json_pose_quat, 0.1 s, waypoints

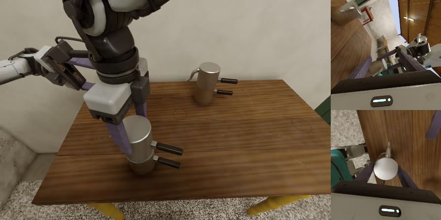R 351 75 174, 0 1 -100, 96 -28 0, 81. L 474 166 241, -34 -94 -1, -26 9 96, 108. Base. Camera 150 0 467, 69 0 -73, 0 -100 0
{"right": {"position": [0.351, 0.075, 0.174], "rotation": [0.003, -0.800, -0.601, -0.001], "gripper": 0.081}, "left": {"position": [0.474, 0.166, 0.241], "rotation": [0.703, 0.675, -0.221, -0.024], "gripper": 0.108}, "base": [0.000, 0.000, 0.000]}

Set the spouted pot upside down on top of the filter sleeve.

{"right": {"position": [0.351, 0.074, 0.139], "rotation": [0.000, -0.799, -0.601, -0.005], "gripper": 0.071}, "left": {"position": [0.474, 0.165, 0.240], "rotation": [0.705, 0.674, -0.220, -0.023]}}
